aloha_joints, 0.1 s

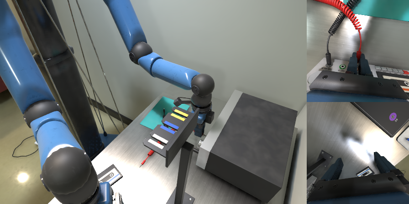R joints 17 23 94 1 -113 -153, 549 -353 133, 6 0 -100, -68 -73 -4, 94. L joints -13 27 71 -1 -93 14, 607 98 48, 10 0 -100, -1 100 0, 11. Torso joints 753. Camera 754 -402 653, -44 60 -67, 82 58 -2
[-0.229, 0.475, 1.240, -0.023, -1.621, 0.240, 0.12, 0.294, 0.399, 1.634, 0.022, -1.973, -2.670, 1.00, 0.753]

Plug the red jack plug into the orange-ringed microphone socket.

[-0.227, 0.492, 1.211, -0.022, -1.610, 0.237, 0.00, 0.294, 0.400, 1.631, 0.022, -1.972, -2.670, 1.00, 0.753]
